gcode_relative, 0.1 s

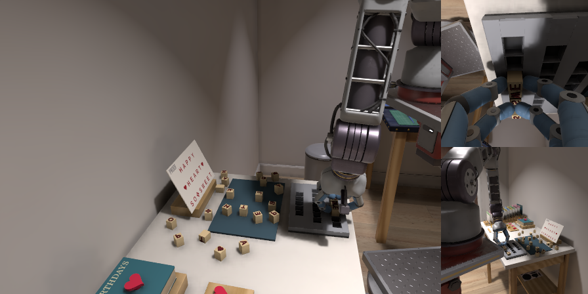R 521 218 40, -12 -48 -87, 96 -27 2, 17, tips 18 -15 147, 18 18 147, -18 8 144, -18 -8 144. Base. Camera 800 862 491, 0 -92 -40, -100 3 -6

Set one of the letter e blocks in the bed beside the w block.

G91 G1 X0.0 Y-0.1 Z4.1 A0.0 B0.0 C0.0 S24.3
M100 (thumb) 0.1 -4.4 -1.1
M100 (index) 0.0 4.0 -1.1
M100 (middle) 0.0 4.2 0.0
M100 (ring) 0.0 -4.2 0.0
